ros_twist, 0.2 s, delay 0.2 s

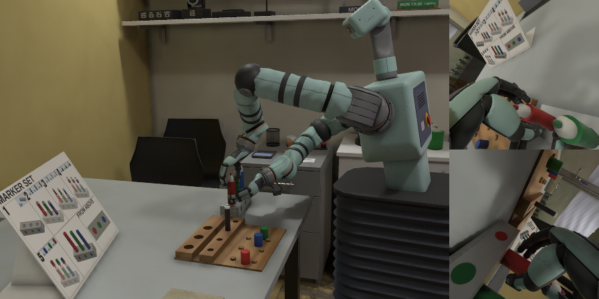R 512 167 66, 90 28 -34, -30 95 0, 36, tips 13 14 104, 21 63 105, 5 64 105. L 517 169 114, 0 0 -100, -38 -92 0, 38, tips 13 -14 105, 20 -64 105, 6 -65 105. Base. Camera -231 1541 610, 48 -85 -24, -88 -48 -3

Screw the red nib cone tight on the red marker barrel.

right_twist: {linear: {x: 0.000, y: 0.000, z: 0.000}, angular: {x: 0.00, y: 0.00, z: 0.00}}
right_gripper: {position: 0.031}
right_thumb: {thumb_x: 0.001, thumb_y: 0.024, thumb_z: 0.000}
right_index: {index_x: -0.005, index_y: -0.021, index_z: 0.000}
right_middle: {middle_x: -0.001, middle_y: -0.017, middle_z: 0.000}
left_twist: {linear: {x: 0.002, y: -0.002, z: 0.006}, angular: {x: 0.00, y: 0.00, z: 0.00}}
left_gripper: {position: 0.032}
left_thumb: {thumb_x: 0.000, thumb_y: -0.028, thumb_z: 0.000}
left_index: {index_x: -0.001, index_y: 0.027, index_z: 0.001}
left_middle: {middle_x: -0.001, middle_y: 0.025, middle_z: 0.000}
cmd_vel: {linear: {x: 0.000, y: 0.000}, angular: {z: 0.00}}
